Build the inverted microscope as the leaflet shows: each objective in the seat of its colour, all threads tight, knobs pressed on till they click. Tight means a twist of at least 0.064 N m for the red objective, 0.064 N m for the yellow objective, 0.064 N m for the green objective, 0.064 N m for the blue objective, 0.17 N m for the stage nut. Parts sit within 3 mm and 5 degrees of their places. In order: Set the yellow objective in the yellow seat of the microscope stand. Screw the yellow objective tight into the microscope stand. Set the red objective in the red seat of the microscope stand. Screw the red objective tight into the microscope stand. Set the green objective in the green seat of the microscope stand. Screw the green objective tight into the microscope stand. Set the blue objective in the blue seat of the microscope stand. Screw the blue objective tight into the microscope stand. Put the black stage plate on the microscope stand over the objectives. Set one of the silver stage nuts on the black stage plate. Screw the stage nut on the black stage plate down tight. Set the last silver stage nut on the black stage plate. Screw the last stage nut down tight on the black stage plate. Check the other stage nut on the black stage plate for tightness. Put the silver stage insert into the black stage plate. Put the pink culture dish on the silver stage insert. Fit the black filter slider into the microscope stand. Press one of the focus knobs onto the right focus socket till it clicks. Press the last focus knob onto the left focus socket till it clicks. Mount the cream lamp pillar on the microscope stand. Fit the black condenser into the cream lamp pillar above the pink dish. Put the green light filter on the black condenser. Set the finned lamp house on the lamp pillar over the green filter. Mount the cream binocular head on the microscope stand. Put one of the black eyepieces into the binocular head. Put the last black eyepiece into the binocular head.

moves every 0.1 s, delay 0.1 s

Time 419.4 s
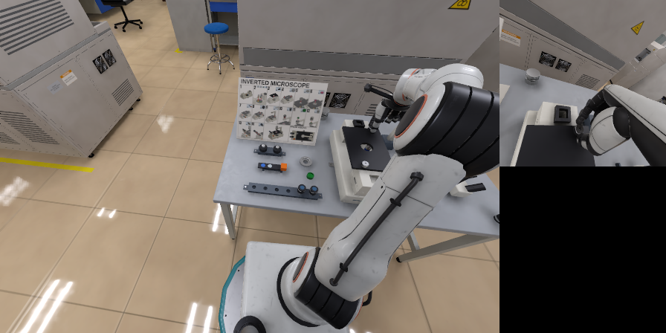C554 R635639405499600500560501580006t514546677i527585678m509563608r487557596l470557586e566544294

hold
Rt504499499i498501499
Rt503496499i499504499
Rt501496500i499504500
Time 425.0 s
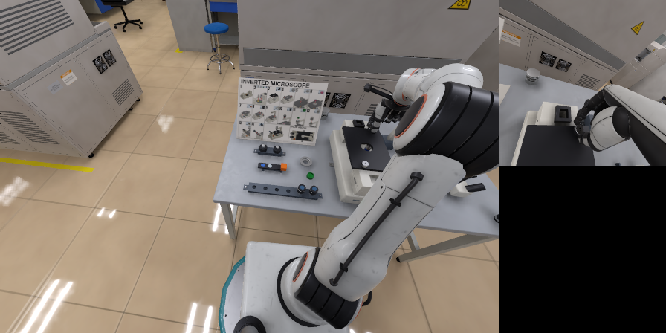C554 R635640405499600500560501580002t509549677i533582678m509563608r487557596l470557586e566544294

Rt511503499i492497499
Rt511504499i494496499
Rt509506498
Rt505500499i498501499
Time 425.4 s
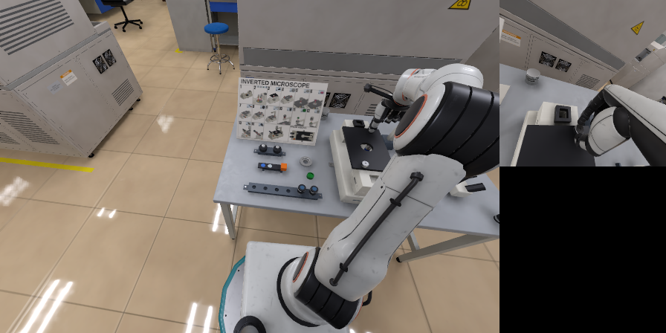C554 R635639405499600500560501580008t519545677i523586679m509563608r487557596l470557586e566544294

Rt503497499i499504499
Rt501496500
Rt495498500i504503500
Rt487502500i511499500
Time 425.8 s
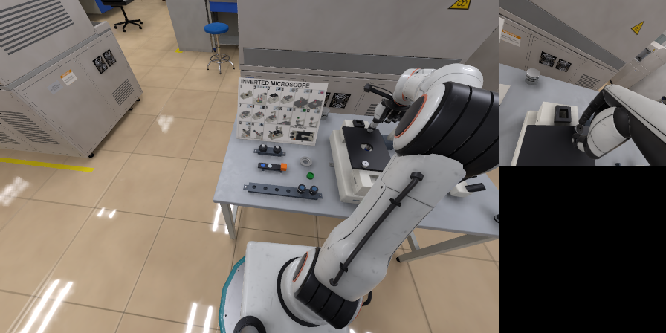C554 R635639405499600500560501580013t523542676i522589678m509563608r487557596l470557586e566544294

Rt483507500i516494500
Rt485509500i514492500
Rt493508500i506492500
Rt501508500i499493500
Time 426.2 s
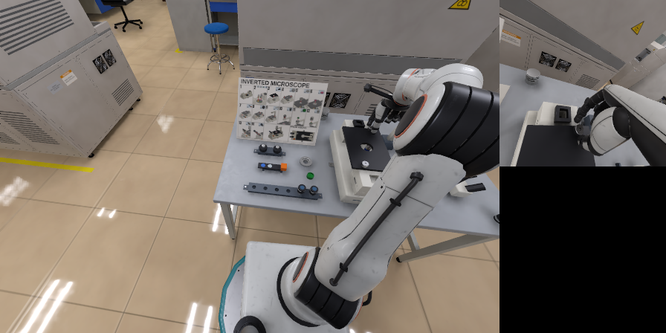C554 R635639405499600500560501580003t503549677i540583678m509563608r487557596l470557586e566544294

Rt505507500i495493499
Rt506504500
Rt506503500i497497499
Rt507502500i497498499
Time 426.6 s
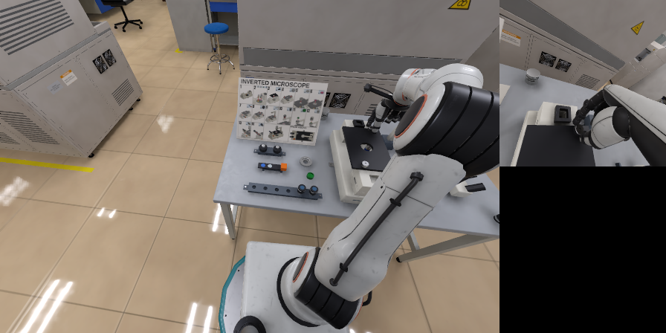C554 R635639405499600500560501580000t505553677i537579678m509563608r487557596l470557586e566544294

Rt508501499i495499498
Rt510501499i494499498
Rt511501498i492499498
Rt511502499i492498499
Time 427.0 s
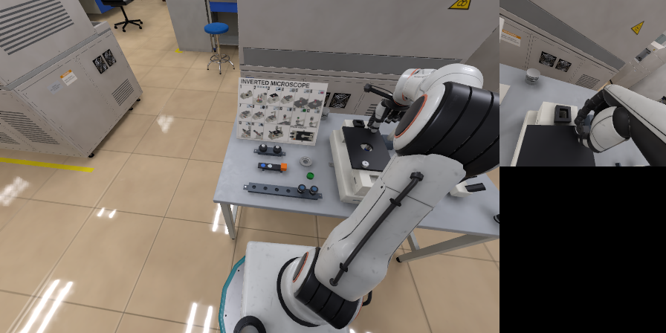C554 R635640405499600500560501580003t510549677i532583678m509563608r487557596l470557586e566544294

Rt511504499i493497499
Rt510505499
Rt506500500i497500500
Rt504498500i498502500
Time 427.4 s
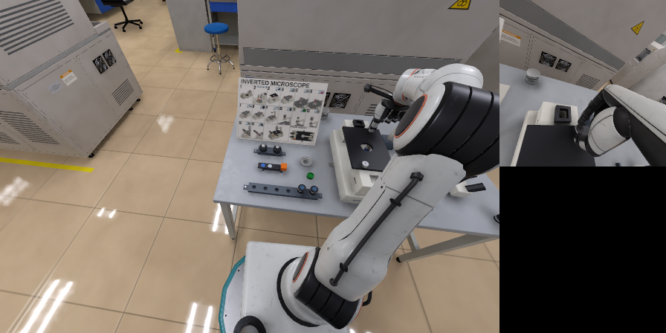C554 R635639405499600500560501580008t520545677i523586678m509563608r487557596l470557586e566544294

Rt502496499i499504499
Rt498497499i502503499
Rt490500500i508501500
Rt484505500i514497500
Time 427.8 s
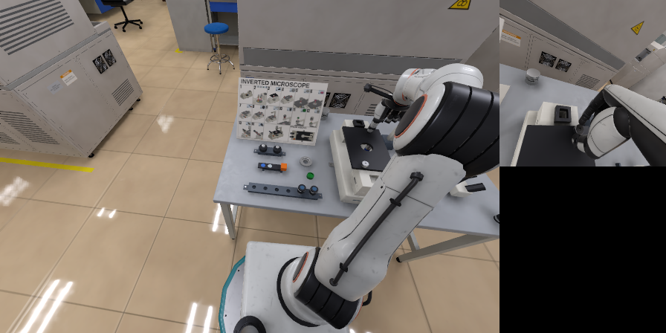C554 R635639405499600500560501580013t521541676i524590678m509563608r487557596l470557586e566544294

Rt483509500i515492500
Rt490509500i509492500
Rt499508500i502493500
Rt505507499i497493499
